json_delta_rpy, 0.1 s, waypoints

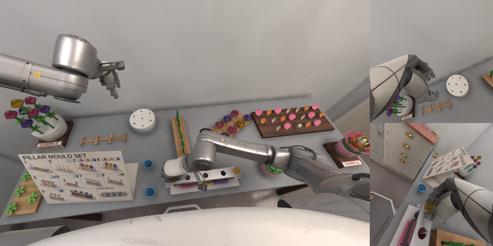R 301 21 116, -1 0 -100, 11 99 0, 22, tips 15 31 134, 26 67 135, 7 70 135, -11 47 60. L 584 210 382, 0 0 -100, -98 -17 0, 40, tips 14 -23 134, 25 -79 136, 6 -79 135, -11 -43 71. Base. Head -6 55. Camera 127 -8 784, 56 -6 -82, -11 -99 0

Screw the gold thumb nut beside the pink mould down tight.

{"right": {"position": {"x": -0.2, "y": 0.2, "z": 0.5}, "rotation": {"roll": -0.2, "pitch": -0.5, "yaw": -17.0}, "grip": 0.07, "thumb": {"thumb_x": 0.9, "thumb_y": 18.4, "thumb_z": -5.3}, "index": {"index_x": -1.9, "index_y": -9.4, "index_z": -2.9}, "middle": {"middle_x": -1.2, "middle_y": -9.7, "middle_z": -3.9}, "ring": {"ring_x": 0.0, "ring_y": 0.1, "ring_z": 0.0}}, "left": {"position": {"x": -0.4, "y": 0.0, "z": 0.4}, "rotation": {"roll": -0.2, "pitch": 0.1, "yaw": -0.8}, "grip": 0.39, "thumb": {"thumb_x": 0.2, "thumb_y": 0.0, "thumb_z": 0.0}, "index": {"index_x": -0.1, "index_y": -0.5, "index_z": 0.0}, "ring": {"ring_x": 0.0, "ring_y": 0.3, "ring_z": 0.0}}, "base": {"forward": 0.0, "left": -0.1, "turn_left": 0.0}, "head": {"pan": 0.6, "tilt": 0.0}}
